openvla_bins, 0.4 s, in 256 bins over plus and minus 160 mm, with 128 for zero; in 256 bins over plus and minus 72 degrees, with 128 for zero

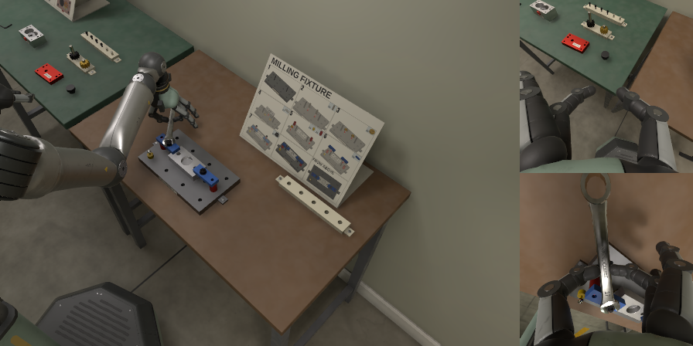R -288 -170 1468, 8 59 80, 100 -6 -6, 11, tips 0 -17 130, 23 78 145, 0 11 131, -23 78 145. L -741 -245 1400, 20 -22 96, 96 22 -15, 30, tips 0 24 145, 23 -101 131, 0 -23 146, -23 -100 132. Base. Camera 1158, 0 -59 -81

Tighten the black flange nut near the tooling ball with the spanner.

139 128 127 128 137 140 0 128 128 128 128 128 128 128 128 128 128 128 128 128 128 128 128 128 128 61 128 128 128 128 128 128 128 128 128 128 128 128 128 128 128
